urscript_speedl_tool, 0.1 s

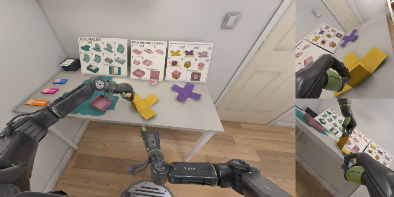R -6 589 276, -10 84 53, -14 -54 83, 0, tips 33 78 94, 29 109 122, 6 40 64, -10 37 59, -22 37 54. L -104 491 470, 20 97 12, -84 23 -49, 0, tips 16 -41 123, 24 -51 125, 6 -50 125, -10 -43 56, -22 -41 51. Base. Head 6 46. Camera 1372, 0 72 69, 100 0 0

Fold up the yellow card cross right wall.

speedl(in_tool([0.000, 0.000, 0.000, 0.00, 0.00, 0.00]), a=5) # right
rq_move(255) # right
set_thumb([0.000, 0.000, 0.000]) # right
set_index([0.000, 0.000, 0.000]) # right
set_middle([0.000, 0.000, 0.000]) # right
set_ring([0.000, 0.000, 0.000]) # right
set_little([0.000, 0.000, 0.000]) # right
speedl(in_tool([-0.075, -0.027, 0.008, 0.01, 0.32, 1.04]), a=5) # left
rq_move(255) # left
set_thumb([0.000, 0.000, 0.000]) # left
set_index([0.000, 0.000, 0.000]) # left
set_middle([0.000, 0.000, 0.000]) # left
set_ring([0.000, 0.000, 0.000]) # left
set_little([0.000, 0.000, 0.000]) # left
set_base([0.000, 0.000, 0.00])
set_head([0.00, 0.00])
